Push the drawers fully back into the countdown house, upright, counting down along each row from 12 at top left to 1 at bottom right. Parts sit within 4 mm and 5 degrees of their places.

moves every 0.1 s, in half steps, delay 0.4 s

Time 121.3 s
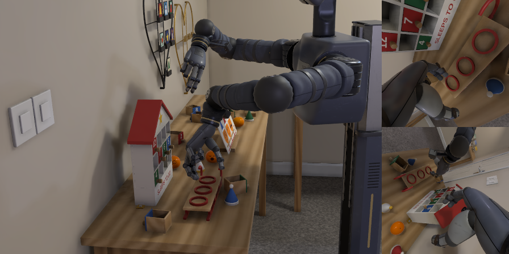C517 R496590670458591497508500400073t515503625i524590626m506591626r490541566l479539559e536572766 L508638591526581447589459481073t515497625i524410626m507410626r490459566l478461559e548569539

L476508482511468518500
L476508480511468518500e510506491
L474508480511468518500e510506491
L474508480511468518500e510508491
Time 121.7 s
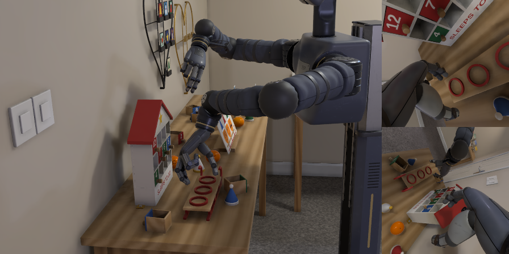C517 R496590670458591497508500400073t515503625i524590626m506591626r490541566l479539559e536572766 L502641587527589463596473504073t515497625i524410626m507410626r490459566l478461559e551572537

L475508478513470517500
L477508477513470517500
L475506478511468518500
L475504478511468518500
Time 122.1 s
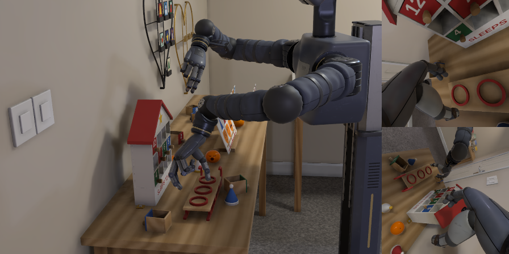C517 R496590670458591497508500400073t515503625i524590626m506591626r490541566l479539559e536572766 L496643583522595477595484526073t515497625i524410626m507410626r490459566l478461559e553574535

L477504477511470518500
L478504475512470520500
L478504475514470519500
L480504474514470519500
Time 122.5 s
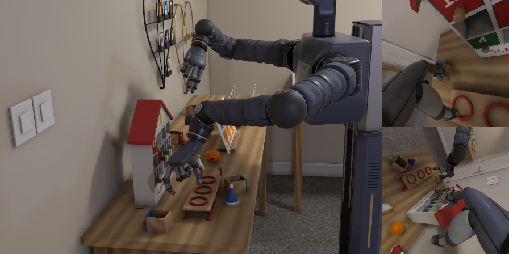C517 R496590670458591497508500400073t515503625i524590626m506591626r490541566l479539559e536572766 L491645579514598489589492544073t515497625i524410626m507410626r490459566l478461559e555577533

L480502474512470520500e510506493
L480500474512470520500e505500496
L482500474512470520500e507506496
L484500471512470520500
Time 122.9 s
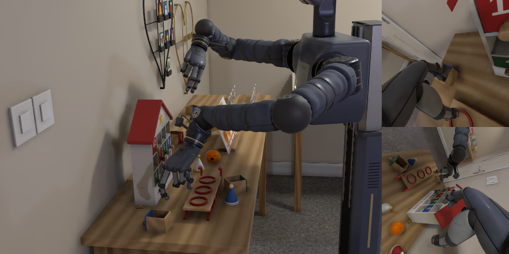C517 R496590670458591497508500400073t515503625i524590626m506591626r490541566l479539559e536572766 L485646574500600501575499566073t515497625i524410626m507410626r490459566l478461559e558580531

L486500471514470519500
L488498470514470521500
L488500470512470522500
L486504471512472520500
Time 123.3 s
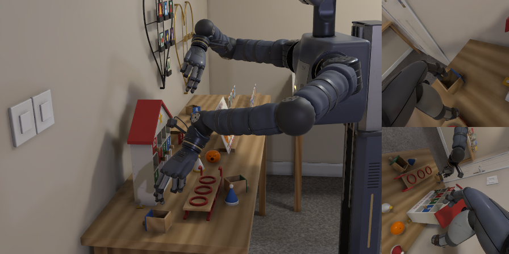C517 R496590670458591497508500400073t515503625i524590626m506591626r490541566l479539559e536572766 L480646569486599508561502579073t515497625i524410626m507410626r490459566l478461559e560581530

L485512477508480514500
L487518483505488509500
L493514491504494505500
L498504499501498502500
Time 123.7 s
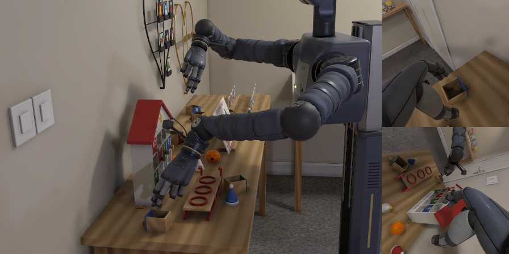C517 R496590670458591497508500400073t515503625i524590626m506591626r490541566l479539559e536572766 L476646562467593513538501592073t515497625i524410626m507410626r490459566l478461559e562584529

hold
hold
L500518500t500497500i500503500m500504500
L500536500t500496500i500504500m500505500
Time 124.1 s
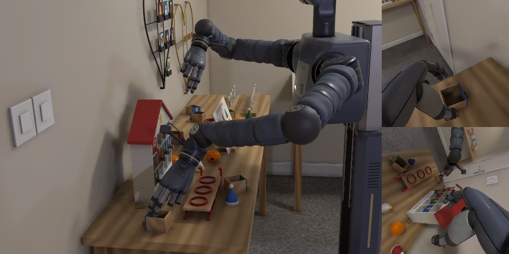C517 R496590670458591497508500400073t515503625i524590626m506591626r490541566l479539559e536572766 L474649558460591513530500595073t515497625i524410626m507410626r490459566l478461559e563586529

L502542499t500496500e493510506
L502538499t500496500i500504500m500505500
L500528500t500496500i500504500m500505500
L500518500t500496500i500504500m500505500
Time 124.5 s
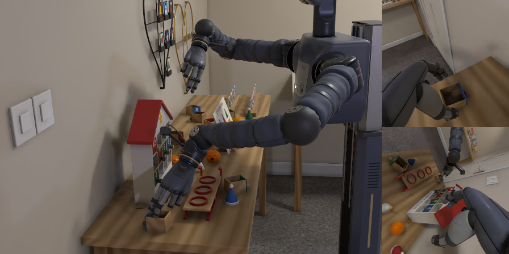C517 R496590670458591497508500400073t515503625i524590626m506591626r490541566l479539559e536572766 L474650559460591513530500595072t515497625i524410626m507410626r490459566l478461559e563587529

L500508500t500496500i500505500m500505500
Lt500496500i500505500m500505500
L500500500t500496500i500505500m500506500
Lt500496500i500505500m500506500
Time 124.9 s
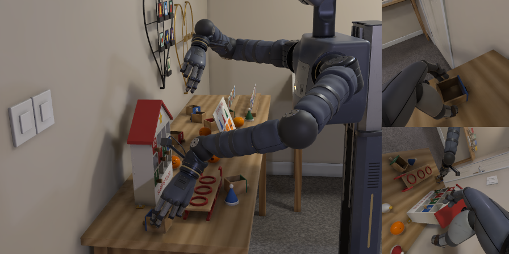C517 R496590670458591497508500400073t515503625i524590626m506591626r490541566l479539559e536572766 L474658559460591513530500595061t515492625i524416626m507417626r490459566l478461559e562589530

Lt500496500i500506500m500506500
Lt500501500i500506500m500500499
Lt500499500i500501500m500502499
Lt500492499i499503499m500504498r500500499
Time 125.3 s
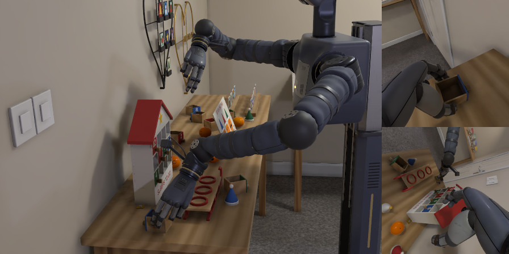C517 R496590670458591497508500400073t515503625i524590626m506591626r490541566l479539559e536572766 L474659559460591513530500595050t515487625i524422626m507423626r490459566l478461559e561590531

L500496500t501483498i499505499m500508498r500500497l501499498
L500484500500502500500t501480497i499508498m499509498l501499497
L500470500500508500500r500500497
L498466501500520500500t501481497i499509498m499510498r500500497l501500498
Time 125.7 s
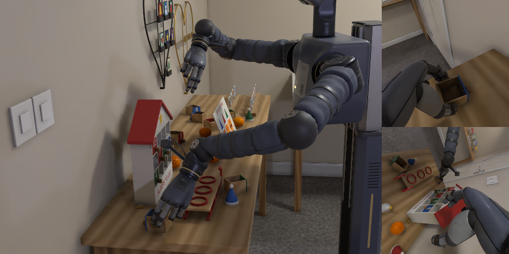C517 R496590670458591497508500400073t515503625i524590626m506591626r490541566l479539559e536572766 L474659559460591513530500595049t515489625i524425626m507425625r490459566l478461559e561590531

L498470501500532500500r500500497l501500498
L496476501500536500500i499509499r500500497l500500498
L494482500500536500500
L494486502500536500500r500499497l500500498e523482485
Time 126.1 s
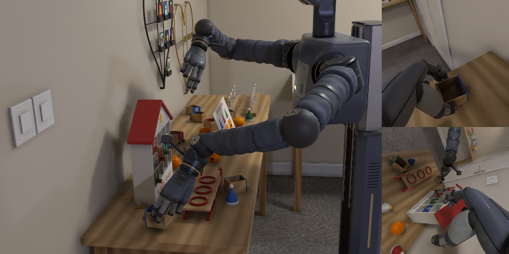C517 R496590670458591497508500400073t515503625i524590626m506591626r490541566l479539559e536572766 L474655559460591515535500594046t515486624i524426625m506426625r490459563l479460557e562589530

L495488504500536500500e518484489
L495492504500536500500r500499497l500499498e518484489
L495494504502536499500
L492494502502536499500
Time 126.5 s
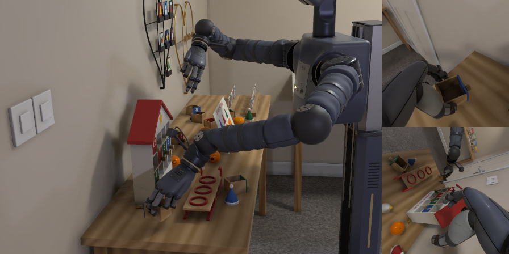C517 R496590670458591497508500400073t515503625i524590626m506591626r490541566l479539559e536572766 L473651559465591523555500583046t515486624i524426625m506426625r490460560l479460554e568585526

L493496504500536500500m500510497r499499499l500499499
L493498504501536502500
L493500504500536500500
L493502504500536500500
